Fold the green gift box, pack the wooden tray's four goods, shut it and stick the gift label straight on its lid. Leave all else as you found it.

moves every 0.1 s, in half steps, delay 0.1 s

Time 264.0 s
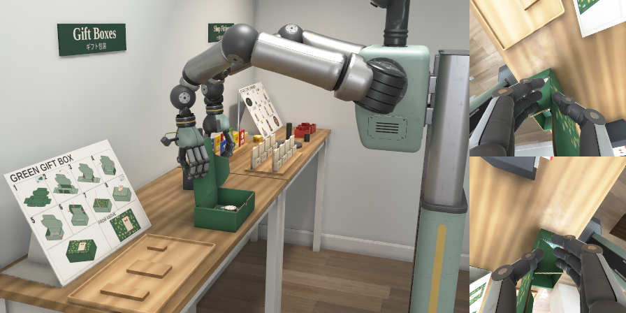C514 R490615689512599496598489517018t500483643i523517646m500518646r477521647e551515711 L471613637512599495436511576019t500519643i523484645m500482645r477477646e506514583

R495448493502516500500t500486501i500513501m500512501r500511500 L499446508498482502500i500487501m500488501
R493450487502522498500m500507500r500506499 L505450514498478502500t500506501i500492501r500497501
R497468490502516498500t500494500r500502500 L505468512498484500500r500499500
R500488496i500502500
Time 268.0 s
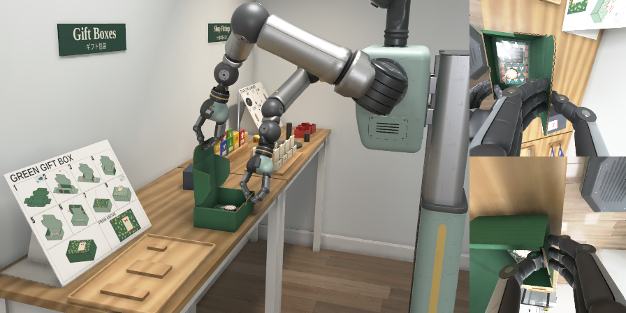C514 R518645665475590464594513467000t500492644i523508646m500507646r477506646e574544746 L480595660467594510411466529000t500509645i523494647m500494646r477493646e511502585

L541512486517500554500
L531514487515500552500
L525516488512500541500
L523520490509500531500t500474485i500511495m500511496r500509496
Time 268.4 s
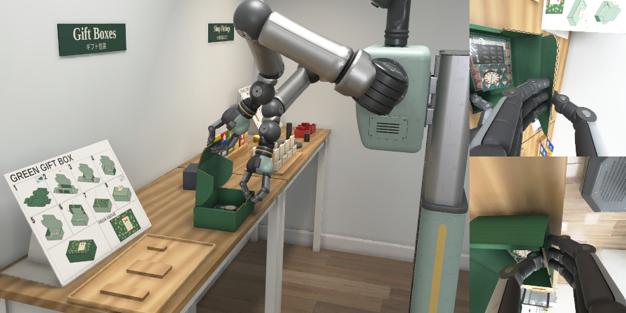C514 R518645665475590464594513467000t500492644i523508646m500507646r477506646e574544746 L488597658435573521430432522000t500510646i523495646m500494646r477494646e513500586

L525526490506500523500e520510570
L525534488505500514500e528502571
L521540490501500506500e527502561
L515542491e516514546
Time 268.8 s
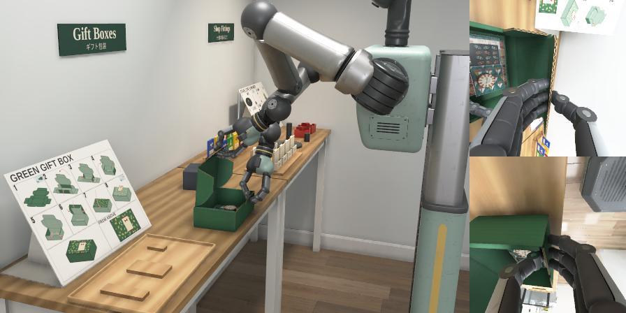C514 R518645665475590464594513467000t500492644i523508646m500507646r477506646e574544746 L493601657425562525441421519000t500509645i523495646m500495646r477494646e517500600

L507540495
L502538496t500481489i500510495m500510495r500509496
L507534493t500493497i500505498m500505498r500504498
L517532491t500502501i500501499m500501499r500502499
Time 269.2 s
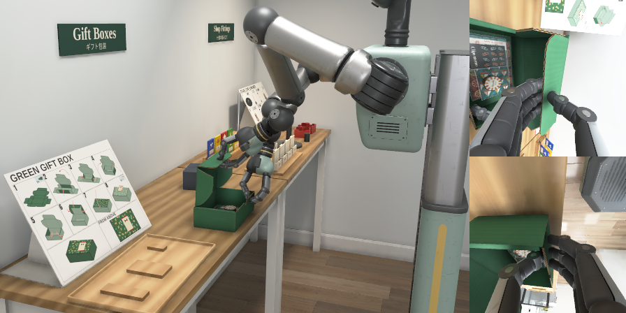C514 R518645665475590464594513467000t500492644i523508646m500507646r477506646e574544746 L494608656425561525442421519000t500508643i523492648m500492648r477491647e519503607

L515538491t500502501r500501499
L507540495
L498538496t500497499i500502498m500502498r500502498
L496534496t500495498i500501498m500500498r500500498
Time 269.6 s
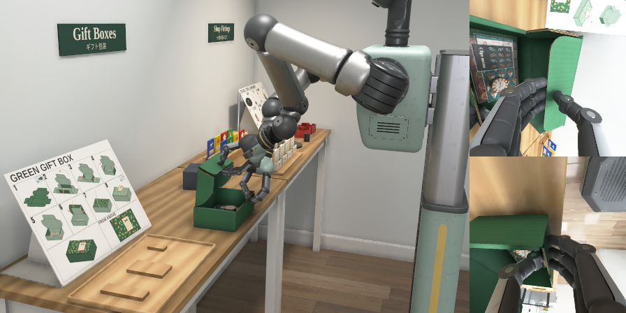C514 R518645665475590464594513467000t500492644i523508646m500507646r477506646e574544746 L496614656425561525442421519009t500517646i523491647m500491648r477490647e520508611

L498522496t500499498i500494499m500494499r500495499
Ri500487494r500490496 L502510496t500498499i500496500m500496500r500497500
L513492493497500494500t500503500i500494501m500494501r500495501
L523472492495500486500
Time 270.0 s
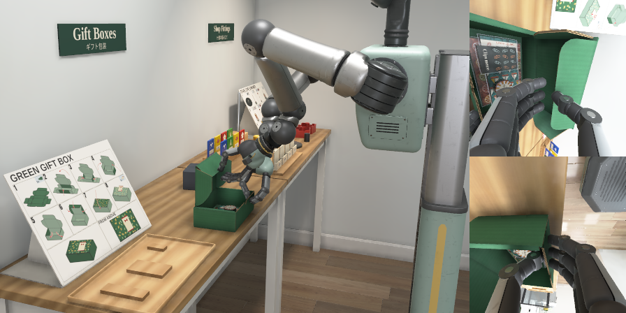C514 R518645665475590464594513467000t500492644i523508646m500507646r477507646e574544746 L497618655426562524441422519010t500515644i523488646m500488646r477488646e519512612

L523456492492498475500t500507500i500494500m500494500r500494501
L517446493489498467500t500504500i500498500m500498500r500498500e486436410
L502436496488500459500t500507500i500496500m500496500r500495500e486440390
L490430503486502451500t500509499i500494500m500494500r500493500
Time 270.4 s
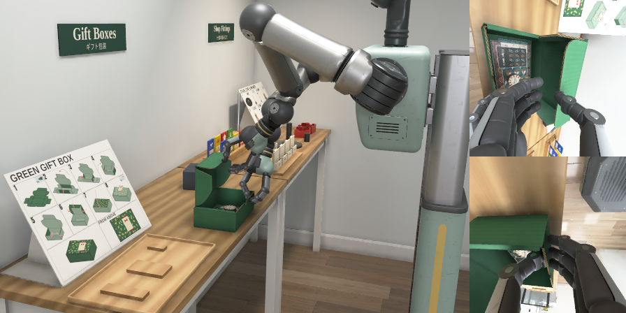C514 R518645665475590464594513467000t500492644i523508646m500507646r477507646e574544746 L500608654439577519427436524020t500521645i523483647m500483647r477484647e517501600

L465440513485502448500t500509500i500490500m500491500r500490500
L438454521485500448500t500510500i500489500m500489500r500489500
L426474523485500448500t500509501i500489500m500489500r500489500
L424486523484500450500t500505500e500522548
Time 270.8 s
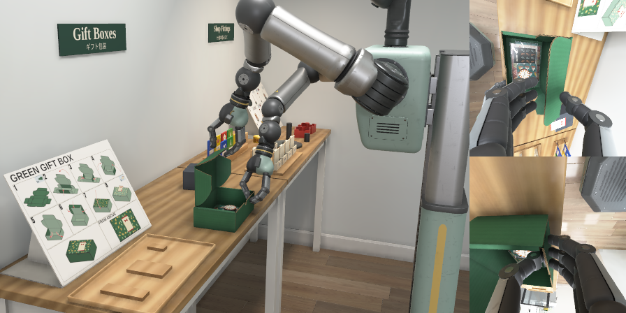C514 R518645665475590464594513467000t500492644i523508646m500507646r477507646e574544746 L491597657472596508409471529039t500530645i523473647m500473647r477473647e514496583

L432492518486500459500t500503500r500496500e509522575
L444494515489500467500
L453496512491500469500
L465494509494500477500
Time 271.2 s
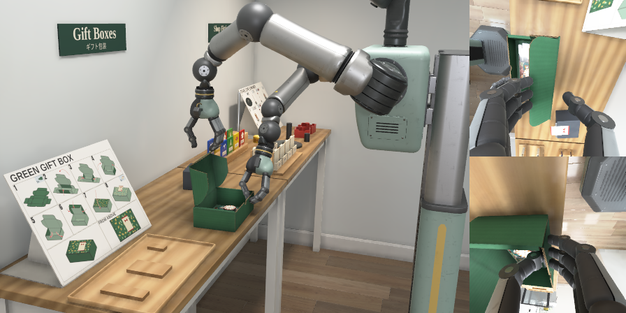C514 R518645665475590464594513467000t500492644i523508646m500507646r477506646e574544746 L478596661503600498405504531049t500534645i523468647m500467647r477467647e515501596

L483494507
hold
R502498496
hold
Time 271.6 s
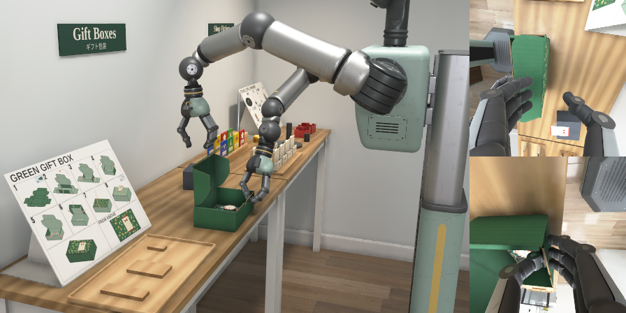C514 R518645665475590464594513467000t500492644i523507646m500507646r477507646e574544746 L475596662510599496405511531049t500534645i523468647m500467647r477467647e518506607

hold
hold
R498498498
hold
R500496496 L505498494
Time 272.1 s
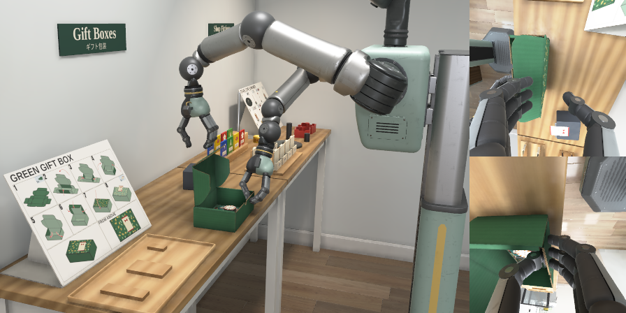C514 R518645665475590464594513467000t500492644i523507646m500507646r477507646e574544746 L475596662510599496405511531049t500534645i523468647m500467647r477467647e518506607

hold
hold
L517520487
L530538481
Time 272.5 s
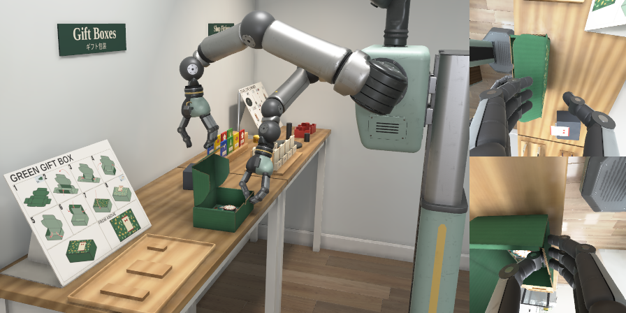C514 R518645665475590464594513467000t500492644i523507646m500507646r477507646e574544746 L475596662510599496405511531049t500534645i523468647m500467647r477467647e518506606

L528540482
L519532490t500498500i500502500m500502500r500502500
L513530493i500501500m500501500r500501500
Rt500517491i500490495m500491496r500493497 L509530495t500493499i500504499m500504499r500504499
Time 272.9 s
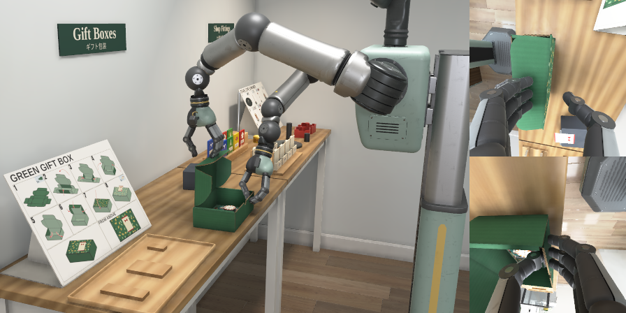C514 R518645665475590464594513467000t500492644i523508646m500507646r477506646e574544746 L480603659510599496405511531049t500534645i523468647m500467647r477468647e514508600

Rt500506497i500496499m500497499r500498499 L506526497t500485497i500508499m500508499r500508499
Rt500499500i500501500m500501500r500501500 L506520497t500483495i500509498m500510498r500509498
L509516495t500479493i500512498m500513498r500512498
R502496500 L513514493t500488497i500508499m500508499r500508499
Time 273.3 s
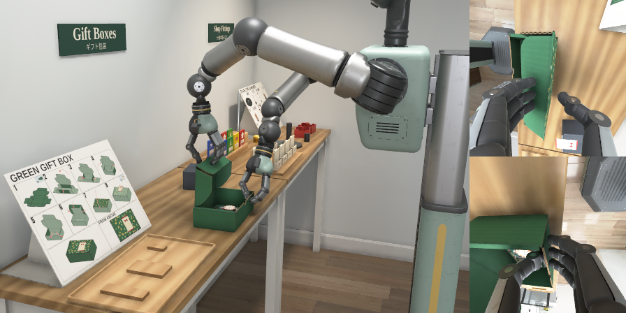C514 R518645665475590464594513467000t500490644i523508646m500508647r477507646e574544746 L481608659510599496405511531032t500523643i523474646m500474646r477474645e513510600

R502478504e500482500 L519512492t500498500i500502500m500502500r500502500
R503456512t500500499i500501500m500501500r500501500 L525514490t500512505i500498502m500498502r500498502
R506440521t500496500i500505500m500505500r500505500 L531518489t500514506i500497502r500497502
R512436527t500490500i500510500m500510500r500510500 L537522485t500515505i500496502m500496502r500496502
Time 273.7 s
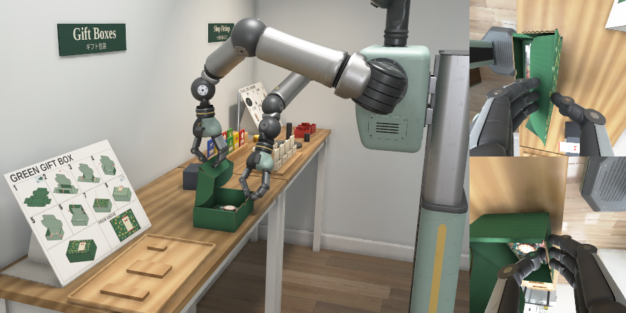C514 R518640666475590464594513467002t500490644i523510646m500509647r477508646e575541747 L485611658510599496405511531020t500516641i523479645m500479645r477479645e511511597

R519446538t500488500i500511500m500511500r500512500 L539526485503500508500t500511504i500497502r500497502
R524462546t500491500i500508500 L539528485505500514500t500508502i500497501m500497501r500497502
R528470551 L539532485508500523500r500498501
R525474552502500500500i500501500e552482527 L539534485510500527500i500497500m500497500r500498500
